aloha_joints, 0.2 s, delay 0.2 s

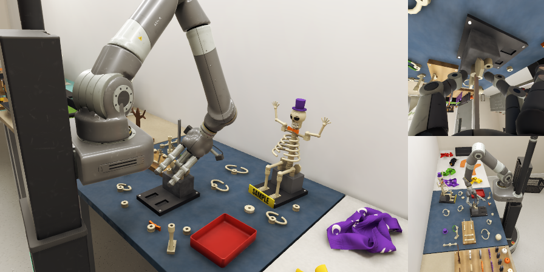R joints -27 40 -32 134 44 64 74, 351 101 121, -29 44 -85, -86 -51 3, 36, tips 0 -31 176, 30 124 158, 0 29 178, -30 122 160. Torso joints 833. Base. Camera -166 -755 636, 54 76 -37, 82 -57 5
[-0.470, 0.704, -0.561, 2.335, 0.773, 1.112, 1.291, 0.24, 0.000, -0.031, 0.176, 0.030, 0.124, 0.158, 0.000, 0.029, 0.178, -0.030, 0.122, 0.160, 0.833, 0.000, 0.000, 0.000]

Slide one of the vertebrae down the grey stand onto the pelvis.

[-0.372, 0.666, -0.641, 2.241, 0.554, 1.245, 1.304, 0.24, 0.000, -0.031, 0.176, 0.030, 0.124, 0.157, 0.000, 0.029, 0.178, -0.030, 0.125, 0.157, 0.833, 0.000, 0.000, 0.000]
